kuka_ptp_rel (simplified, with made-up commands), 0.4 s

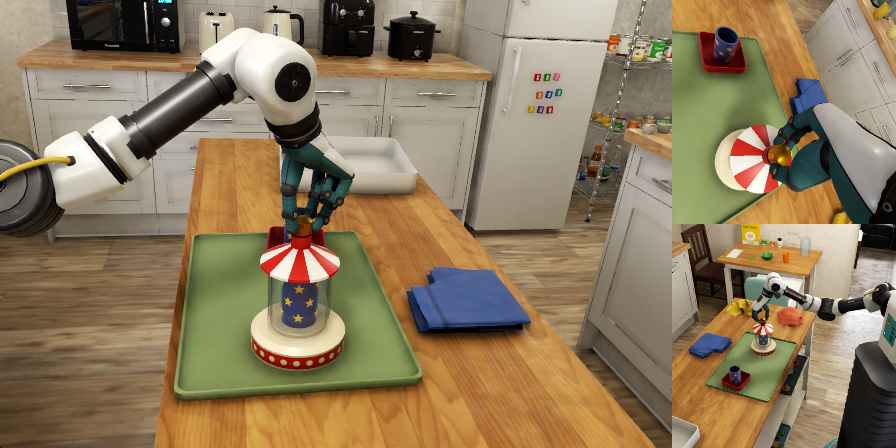R joints 39 41 81 45 -95 -15, 522 -487 206, -17 -3 -99, 97 18 -17, 21, tips 15 27 124, 24 63 126, 6 64 126, -10 42 56, -22 41 51. Torso joints 416. Base. Camera 82 -1068 535, 59 69 -41, 77 -63 6

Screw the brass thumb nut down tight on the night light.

PTP_REL {A1 -0.11, A2 -8.30, A3 2.15, A4 -28.80, A5 -5.96, A6 41.68}
GRIP(6.4)
